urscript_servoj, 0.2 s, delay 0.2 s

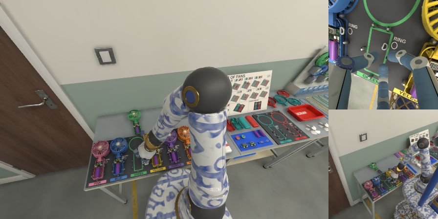R joints 3 20 29 146 82 7 49, 350 196 40, 13 36 -92, -28 -88 -38, 17, tips 0 -16 147, 14 9 147, -14 8 147. Torso joints 504. Base. Camera 41 135 731, 67 -14 -73, -20 -98 0
servoj([0.0606, 0.3447, 0.4994, 2.5403, 1.4265, 0.1232, 0.8596])
rq_move(224)
set_thumb([0.000, -0.016, 0.147])
set_index([0.014, 0.009, 0.147])
set_middle([-0.014, 0.008, 0.147])
set_torso([0.504])
set_base([0.000, 0.000, 0.0000])

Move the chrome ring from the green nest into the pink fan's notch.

servoj([0.0456, 0.3495, 0.4805, 2.5280, 1.3890, 0.1363, 0.8869])
set_thumb([0.000, -0.017, 0.146])
set_index([0.015, 0.009, 0.147])
set_middle([-0.014, 0.009, 0.147])
set_base([0.000, 0.000, 0.0001])
